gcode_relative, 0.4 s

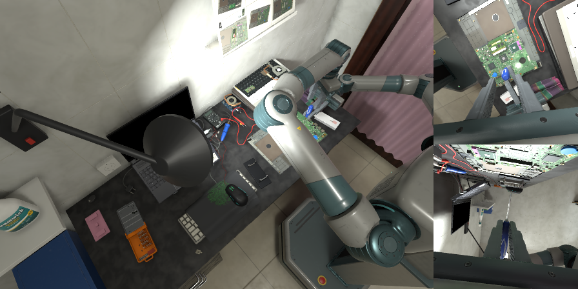R 518 -137 154, 1 100 -6, -100 1 0, 14. L 518 -132 257, 0 0 -100, 94 -35 0, 42. Base. Camera 252 577 1131, 39 -27 -88, -65 -76 -5

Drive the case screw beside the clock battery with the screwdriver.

T1 G91 G1 X0.0 Y0.0 Z0.0 A0.0 B0.0 C0.0 S0.2
T2 G91 G1 X-0.9 Y0.6 Z-23.9
